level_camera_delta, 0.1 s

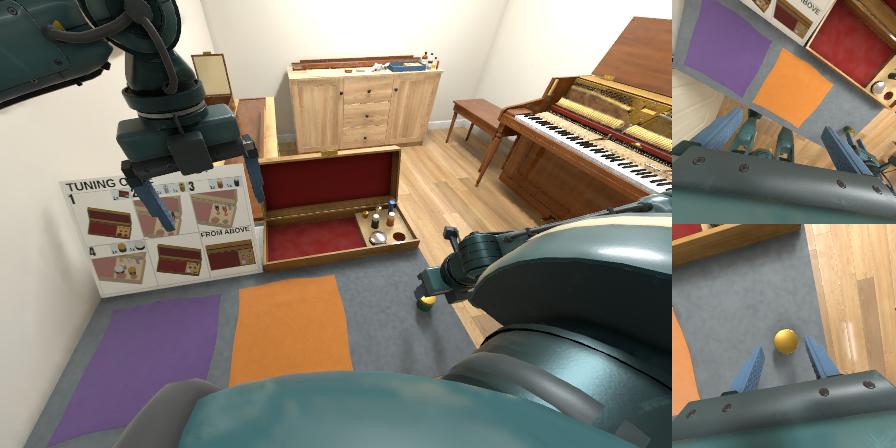R 223 516 309, -5 96 28, 98 -1 20, 57. L -167 222 267, 0 100 0, 87 0 50, 110. Base. Camera 594, 0 69 72, 100 0 0

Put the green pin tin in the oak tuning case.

R501508501500500500500 L500500500 B500500500
